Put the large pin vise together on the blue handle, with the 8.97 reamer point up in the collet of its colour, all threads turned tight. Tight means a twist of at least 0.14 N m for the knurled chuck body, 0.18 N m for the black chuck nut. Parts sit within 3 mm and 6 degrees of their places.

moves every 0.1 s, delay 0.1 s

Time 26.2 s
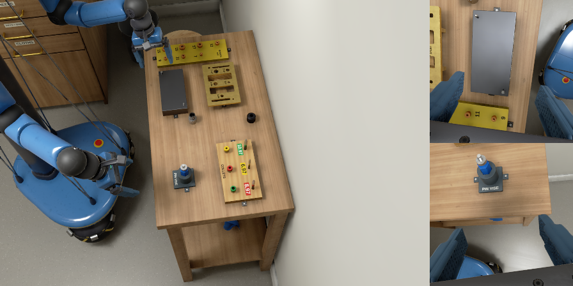C559 R432806408551584519525506403094e342777445 L444807519517597484401517498094e364777554

hold
B502498500
B507493501
B513486501
B519479501
B525473502
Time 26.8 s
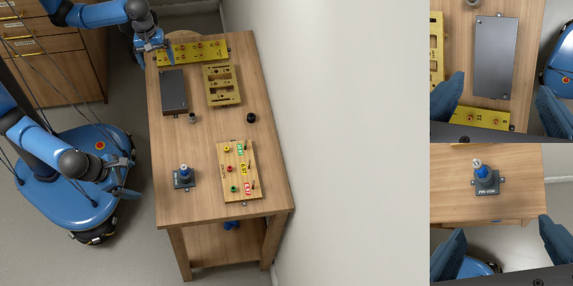C559 R435805404551584518526505403094e344777442 L447807516517597483401517497094e366777551

B530469503
B533466503
B534464502
B534463503
B534464503
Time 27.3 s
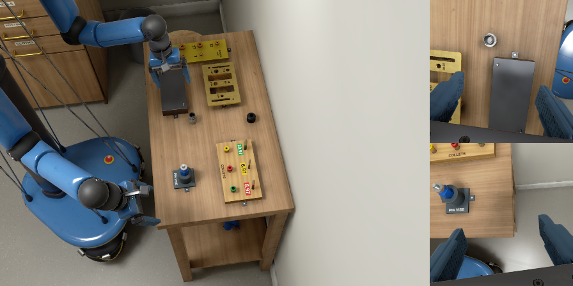C559 R451806383551584519526506404094e358777422 L461807495517597484401516497094e379777531

B532466503
B529469502
B525473502
B520479501
B514485501
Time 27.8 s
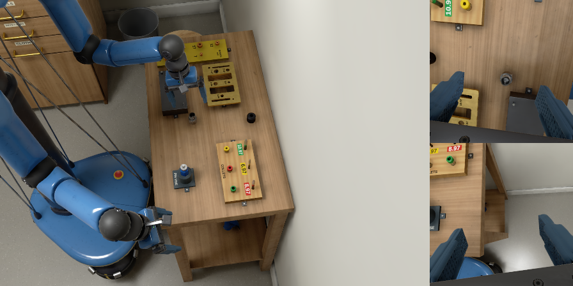C559 R465806364551584520527506404094e372777401 L475807476517597484401516496094e392777511

B507492501
hold
hold
hold
hold
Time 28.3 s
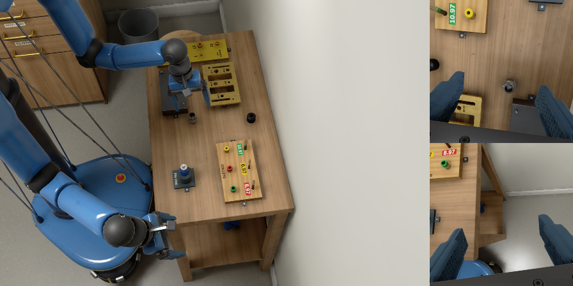C559 R467806362551584520528506404094e376777397 L476807474517597484401517495094e395777506

hold
hold
hold
hold
hold
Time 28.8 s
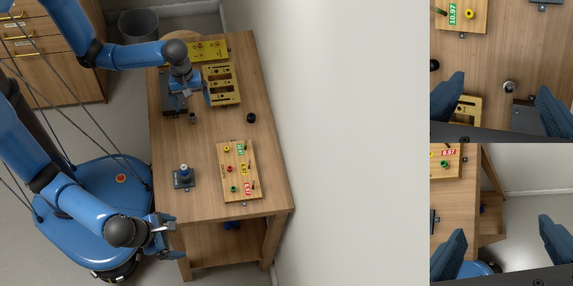C559 R467806361551584520528506404094e376777397 L477807473517597484401516496094e395777506

hold
L499507505496494499492
L498516510491487499500
L495524516485480500500
L492529521482474501500
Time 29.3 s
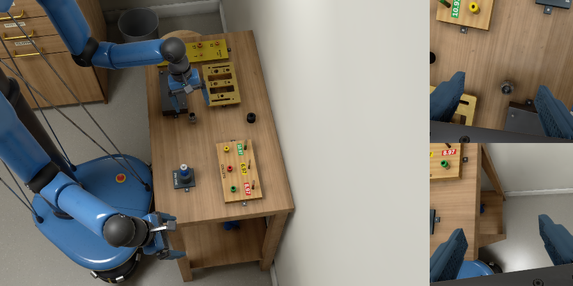C559 R467806361551584520528506404094e376777397 L476812476520595477403516481086e391777508

L491529520483473502500
L492526516485476503500
L496521508490484503500
L500516501495492502500
L501509499
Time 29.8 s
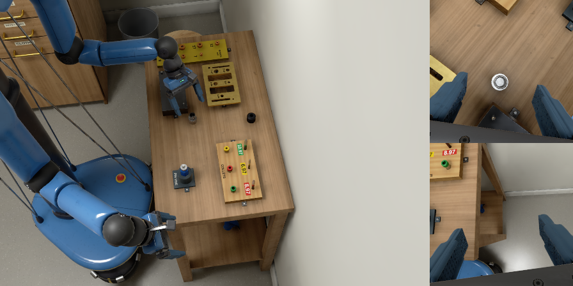C559 R467806361551584520528506404094e376777397 L473826484527588462419500442086e377778511

L500503499
hold
hold
hold
hold
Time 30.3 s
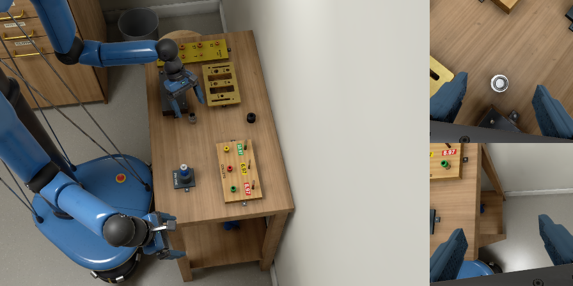C559 R467806361551584520528506404094e376777397 L473827484528588462419500441086e377778511

L501509499500500500460
L502518497
L502523497
L501525498
L501522499
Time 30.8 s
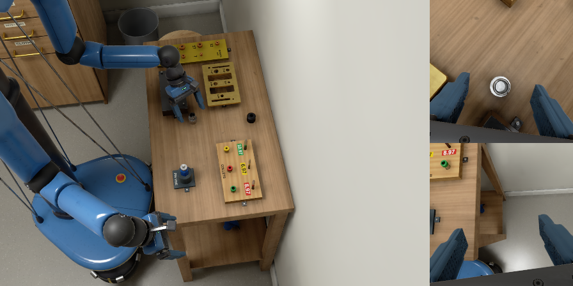C559 R467806361551584520528506404094e376777397 L474835483527588462419500441074e378778511

L501515500
L500508500
hold
hold
L500499500501500500460
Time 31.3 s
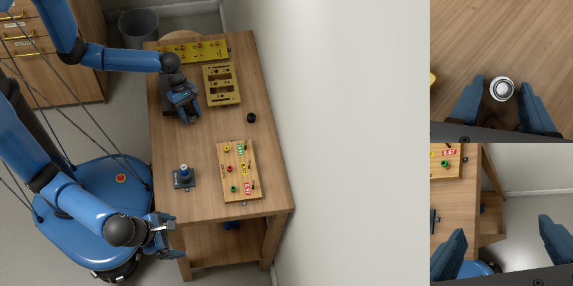C559 R467806361551584520528506404094e376777397 L474841483527588462419500441046e379778511

L500499500501500500460
L501499500500500500460
L500500500
L500500500500500500468
hold
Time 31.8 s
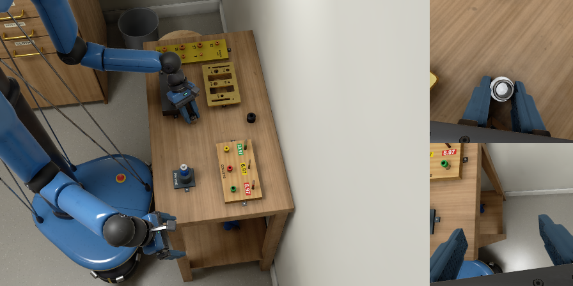C559 R467806361551584520528506404094e376777397 L474841483528589463419500441029e379778511

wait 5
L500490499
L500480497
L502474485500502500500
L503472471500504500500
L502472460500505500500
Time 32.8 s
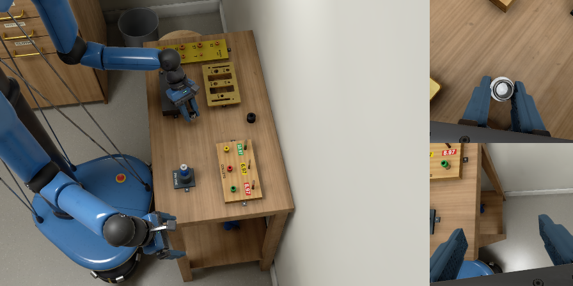C559 R467806361551584520528506404094e376777397 L474833478527589463418500442029e379778511

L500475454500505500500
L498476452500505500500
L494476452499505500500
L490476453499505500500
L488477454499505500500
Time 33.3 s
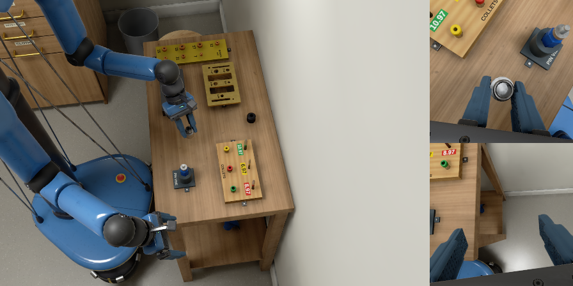C559 R467806361551584520528506404094e376777397 L472819453523589461413501450029e386778509

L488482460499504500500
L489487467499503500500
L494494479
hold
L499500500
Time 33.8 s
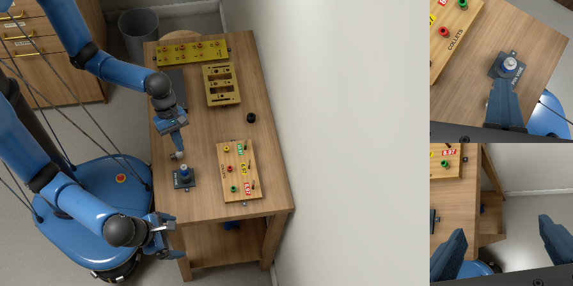C559 R467806361551584520528506404094e376777397 L467812436522589459411501455000e390777505

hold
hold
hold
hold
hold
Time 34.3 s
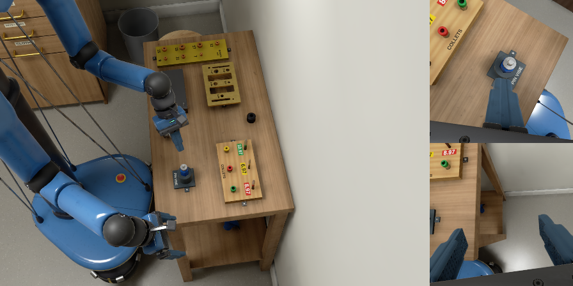C559 R467806361551584520528506404094e376777397 L467812436521588458411500455000e390777505

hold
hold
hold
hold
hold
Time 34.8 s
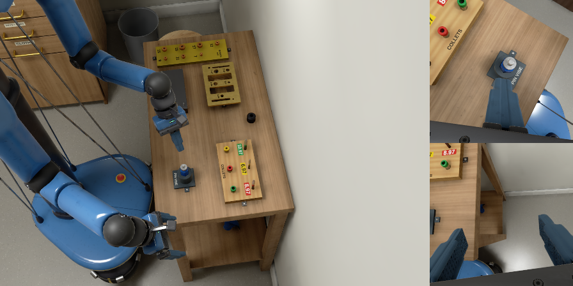C559 R467806361551584520528506404094e376777397 L467812436521588458411500455000e390777505

hold
L497502506503506496540
L495505513506513491540
L491507521509520486540
L488508527512527483540
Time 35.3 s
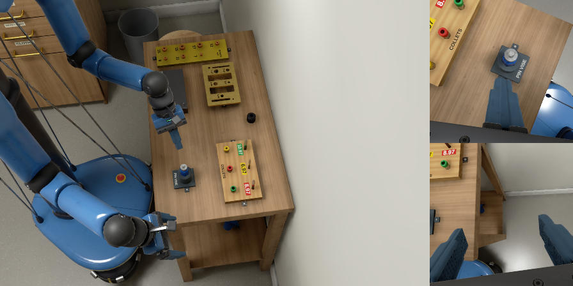C559 R467806361551584520528506404094e376777397 L465813439524589461406511468002e388777507

L486509530515530482535
L486509531517531482500
L485509530518532483500
L485509530519532485500
L484510531520532487500
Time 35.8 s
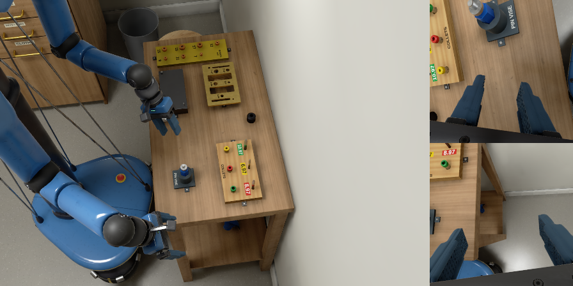C559 R467806361551584520528506404094e376777397 L458818456534589470415543531044e373777517

L483509530520532488500
L483509530521532490500
L483509530522532491500
L482509529523533493500
L481509529523533496500
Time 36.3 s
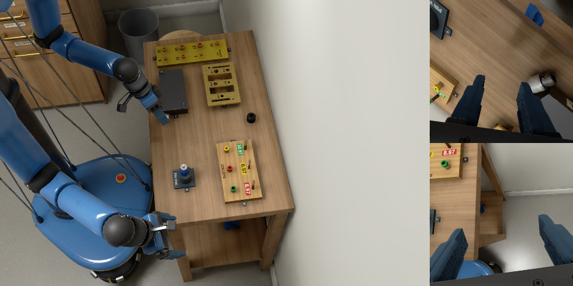C559 R467806361551584520528506404094e376777397 L449823473539591483462532587044e360774525

L482508527521531498500
L484509524519528499500
L489511517513519499500
L494511509507510500500
L498507503503504500500
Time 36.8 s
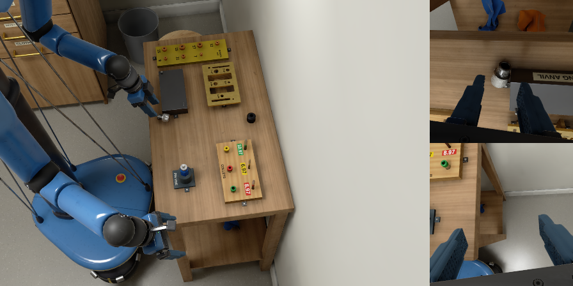C559 R467806361551584520528506404094e376777397 L441829486537593495509502600044e351770529

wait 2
L500500500500500500500
hold
L499501500500500500486
L498507500500502500500
L497513500500504500500
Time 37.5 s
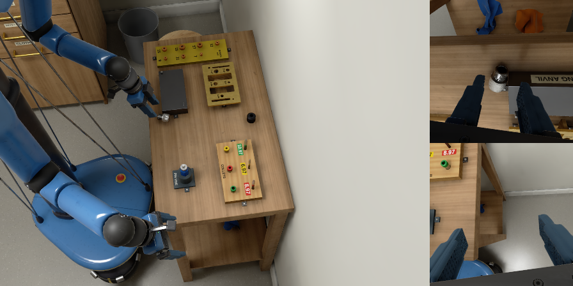C559 R467806361551584520528506404094e376777397 L441830486537593495512500599044e350770529

L497516500500504500500
L498516500500504500500
L501514500500503500500
L504512500
L505510499
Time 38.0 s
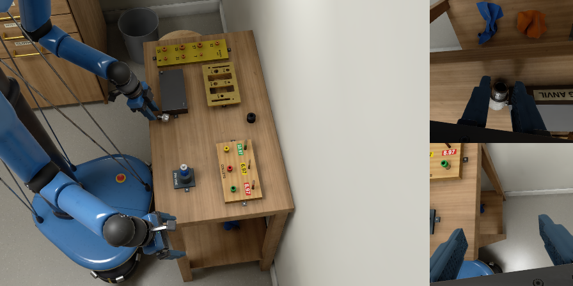C559 R467806361551584520528506404094e376777397 L440838486537593493519500598030e350770529

L504508499
L502505500
hold
hold
L500499500500500500470
